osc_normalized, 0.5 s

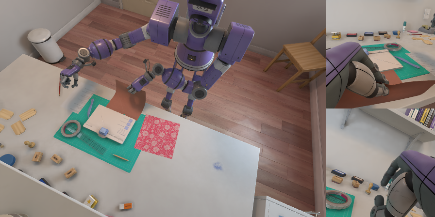R 480 -607 141, 69 9 -72, 72 -19 67, 11, tips 17 28 107, 18 65 108, 6 43 75, -10 40 66. L 323 -311 95, 11 -63 -77, -97 10 -23, 0, tips 14 -37 126, 22 -48 125, 4 -49 126, -13 -47 122. Camera 837 41 944, -47 -11 -88, -33 94 7

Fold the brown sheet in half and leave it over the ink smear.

[0.000, 0.000, 0.000, 0.000, 0.000, 0.000, 0.78, 0.000, 0.000, 0.000, 0.000, 0.000, 0.000, 0.000, 0.000, 0.000, 0.000, 0.000, 0.000, 0.211, -0.010, 0.049, 0.032, 0.547, 0.002, 1.00, 0.000, 0.000, 0.000, 0.000, 0.000, 0.000, 0.000, 0.000, 0.000, 0.000, 0.000, 0.000]
